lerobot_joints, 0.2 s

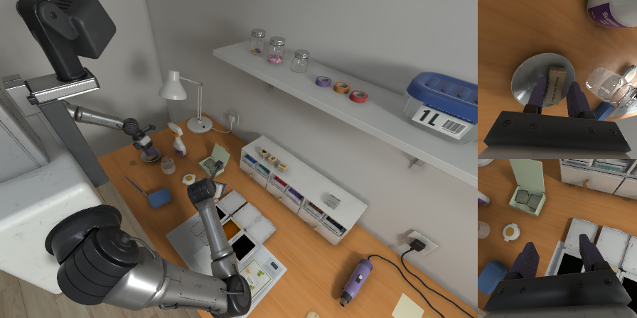R joints 30 29 -56 127 -164 78 39, 447 -48 163, 61 36 -70, 50 -87 0, 70. L joints 6 78 -39 107 -97 43 31, 376 432 48, 22 -34 -92, 19 -91 38, 38. Torso joints 423. Base. Camera 112 -497 899, 50 49 -71, 73 -68 5
{"right_j1.pos": 29.7, "right_j2.pos": 29.0, "right_j3.pos": -55.8, "right_j4.pos": 127.1, "right_j5.pos": -163.9, "right_j6.pos": 78.4, "right_j7.pos": 38.6, "right_grip.pos": 74, "left_j1.pos": 5.6, "left_j2.pos": 78.1, "left_j3.pos": -39.4, "left_j4.pos": 107.1, "left_j5.pos": -96.9, "left_j6.pos": 43.2, "left_j7.pos": 30.8, "left_grip.pos": 40, "t1.pos": 423.0, "forward.pos": 0.0, "left.pos": 0.0, "turn_left.pos": 0.0}

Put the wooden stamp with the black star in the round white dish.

{"right_j1.pos": 29.7, "right_j2.pos": 29.0, "right_j3.pos": -55.8, "right_j4.pos": 127.1, "right_j5.pos": -163.9, "right_j6.pos": 78.3, "right_j7.pos": 38.6, "right_grip.pos": 74, "left_j1.pos": 6.0, "left_j2.pos": 81.3, "left_j3.pos": -38.7, "left_j4.pos": 110.9, "left_j5.pos": -99.3, "left_j6.pos": 43.9, "left_j7.pos": 36.2, "left_grip.pos": 52, "t1.pos": 423.1, "forward.pos": 0.0, "left.pos": 0.0, "turn_left.pos": 0.0}
